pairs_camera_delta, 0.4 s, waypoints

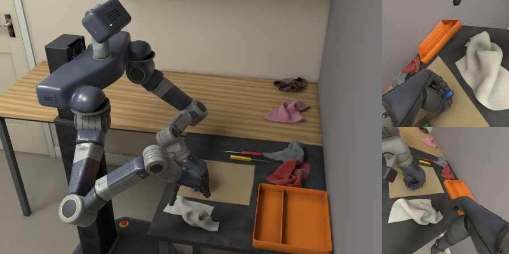R -11 234 1451, 2 84 54, 88 -27 39, 96, tips 15 -12 123, 21 106 124, 4 106 125, -13 107 122, -28 104 102. L 22 233 1690, 3 81 58, -94 -17 29, 12, tips 15 -32 124, 21 -59 125, 4 -58 125, -12 -56 122, -28 -56 110. Base. Camera 1129, -1 -84 -54

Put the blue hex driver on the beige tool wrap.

R: position x=+0 y=+0 z=+0 thumb thumb_x=+0 thumb_y=+0 thumb_z=+0 | L: position x=+1 y=+6 z=+3 grip=-12 thumb thumb_x=+1 thumb_y=-21 thumb_z=-7 index index_x=+0 index_y=+12 index_z=-4 middle middle_x=+0 middle_y=+5 middle_z=-2 ring ring_x=+0 ring_y=+2 ring_z=-1 little little_x=+0 little_y=+0 little_z=+0 | base forward=+0 left=+0 turn_left=+0.0
